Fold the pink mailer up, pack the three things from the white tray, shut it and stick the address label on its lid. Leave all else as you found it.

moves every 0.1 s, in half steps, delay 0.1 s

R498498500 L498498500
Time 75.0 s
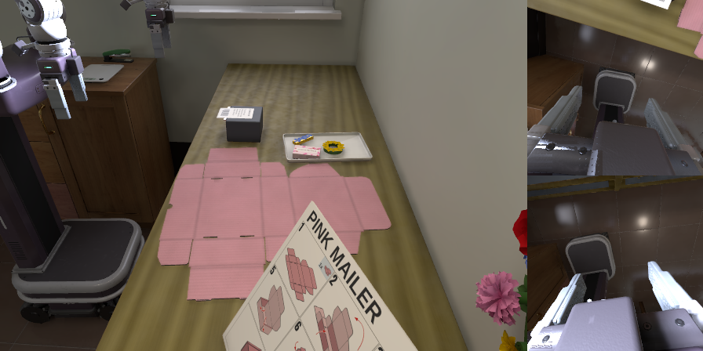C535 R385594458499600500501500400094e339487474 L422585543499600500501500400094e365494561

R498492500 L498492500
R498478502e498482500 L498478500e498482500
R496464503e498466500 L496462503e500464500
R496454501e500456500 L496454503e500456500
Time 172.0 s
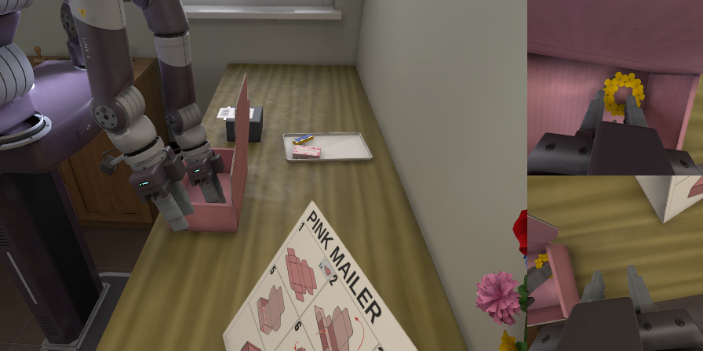C535 R465614378534594493492495400036e439491384 L473644425529593477490479403031e449522444

hold
L498500502500500500497
hold
L498500502500500500497
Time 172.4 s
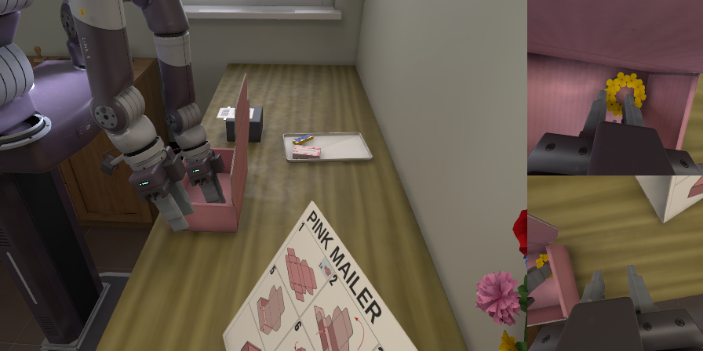C535 R465614378534594493492495400036e439491384 L473644425529593477491479403026e449522445

hold
L498500500500500500497
hold
L498502500500500500497
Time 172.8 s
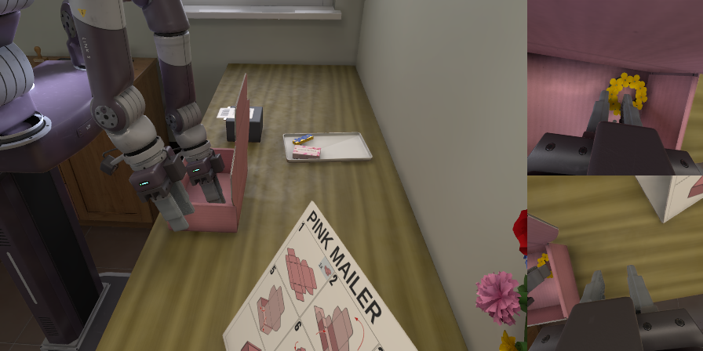C535 R465614378534594493492495400036e439491384 L473644425529593477491478403020e449521445

L498500500500500500540
L498502500500500500540
L498502500500500500540
L498498502500500500516
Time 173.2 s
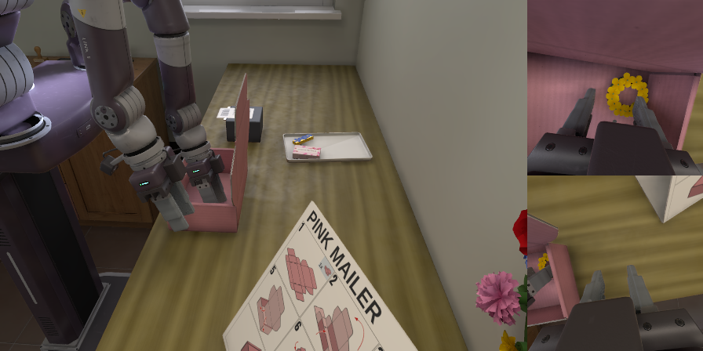C535 R465614378534594493492495400036e439491384 L473644425529593477491479403057e449522444

hold
hold
L498490500
L496446501
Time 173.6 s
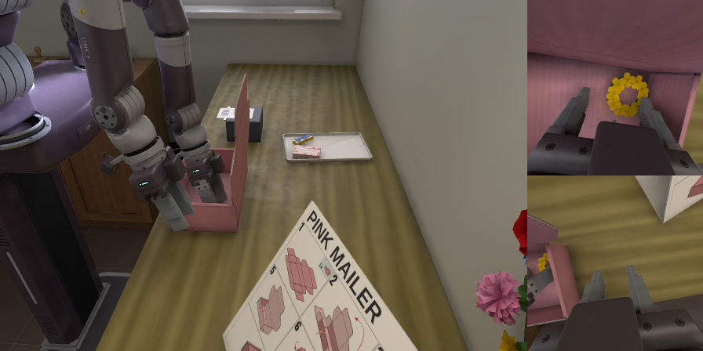C535 R465614378534594493492495400036e439491384 L473644425529593477491479403074e449522445

L493404506
L487394527504502501500
L485412554509506502500
L486446587515508505500
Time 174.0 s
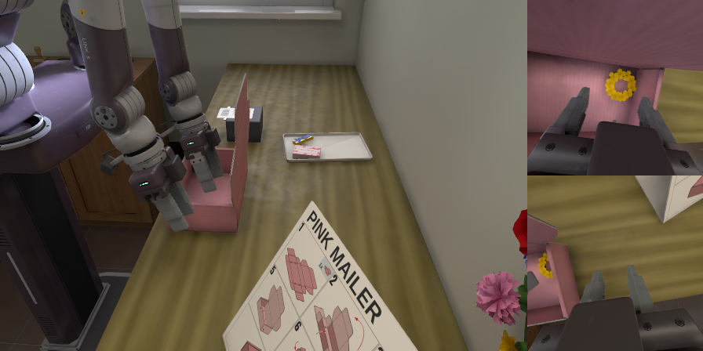C535 R465614378534594493492495400036e439491384 L471625429528593478489480403074e444506450

L487476611520508508500
L486490619519506510500
L483492624517504511500
L481492625517500513500
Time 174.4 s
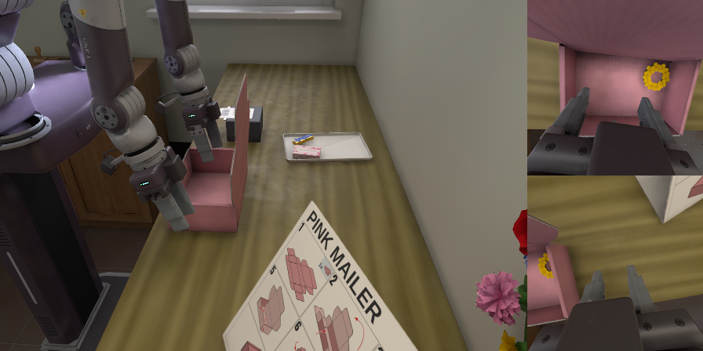C535 R465614378534594493492495400036e439491384 L468620451521597488485491402074e443496463

L483492624515498515500
L487492623512496516500
L495494624509494514500
L519496619507494513500e509502582
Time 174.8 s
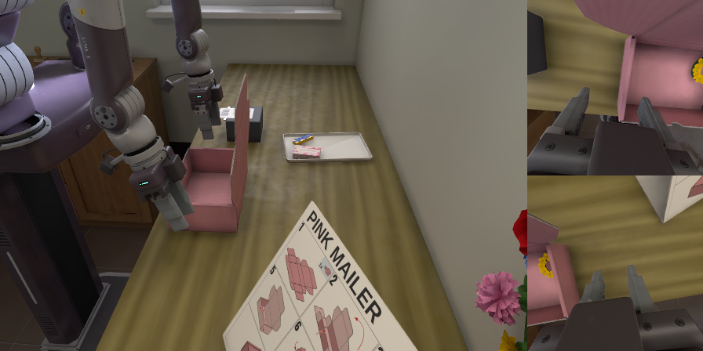C535 R465614379534594493492495400036e439491384 L466618474512599496486498401074e446493480

Re496500501 L548496612506496509500e506512578
L576498590502498502500
L591504571504502497500
L605508553505504493500
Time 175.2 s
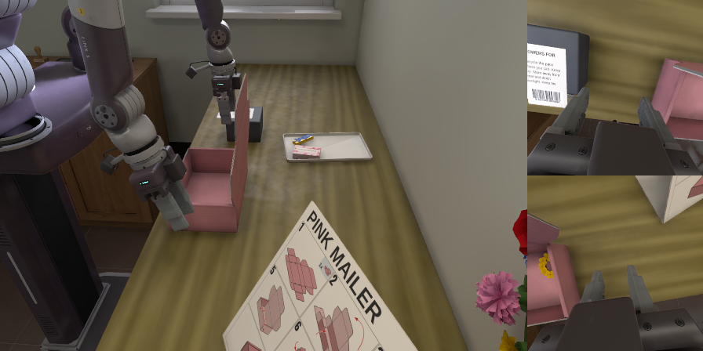C535 R465614379534594493492495400036e438491384 L478619498506600500489500401074e449495495

L612512538503508493500
L615516513501508496500
L614518490501508496500
L610522469499508496500
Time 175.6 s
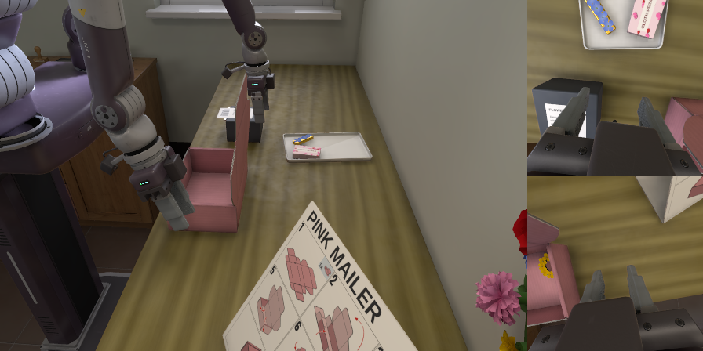C535 R465614379534594493492495400036e438491384 L503622504509600500483501401074e458505499

L605524453497506496500
L603524448
L598522451497502496500
L559514469
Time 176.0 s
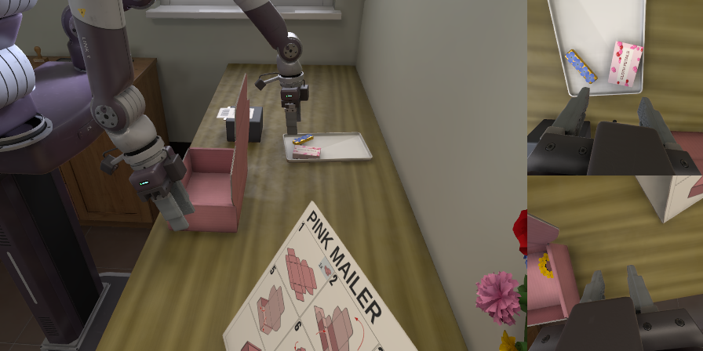C535 R465614379534594493492495400036e438491384 L526627494509600499480500402074e468521494

L518504488
hold
hold
hold
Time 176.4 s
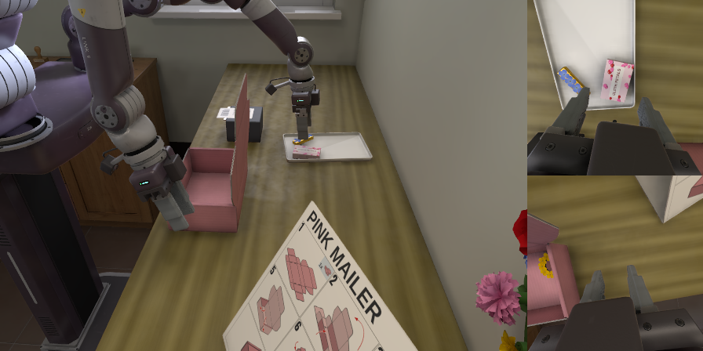C535 R465614379534594493492495400036e438491384 L531629492510599498479500402074e471528492

hold
L504532499500502500491
L507560496
L505558497
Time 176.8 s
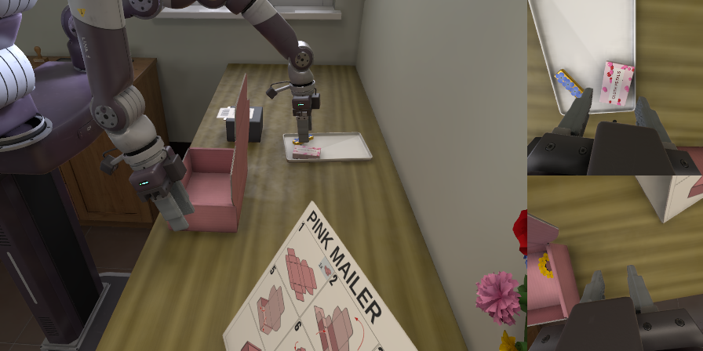C535 R465614379534594493492495400036e438491384 L532634491510599498479500402065e471530492

L504544499
L502530500
L500520502
L501508512
